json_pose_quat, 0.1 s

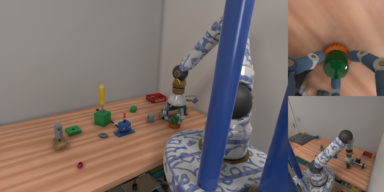R 442 -32 38, 1 1 -100, -58 81 0, 46, tips 0 -30 147, 27 16 147, -28 16 147. Base. Camera -394 461 506, 88 -33 -34, -34 -94 4
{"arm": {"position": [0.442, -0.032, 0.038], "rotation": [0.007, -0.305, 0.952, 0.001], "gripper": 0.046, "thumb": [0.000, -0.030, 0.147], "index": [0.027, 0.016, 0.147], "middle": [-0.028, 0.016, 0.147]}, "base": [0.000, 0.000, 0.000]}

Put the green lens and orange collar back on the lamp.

{"arm": {"position": [0.441, -0.032, 0.038], "rotation": [0.006, -0.307, 0.952, -0.001], "gripper": 0.023, "thumb": [0.000, -0.023, 0.147], "index": [0.020, 0.012, 0.147], "middle": [-0.021, 0.012, 0.147]}}
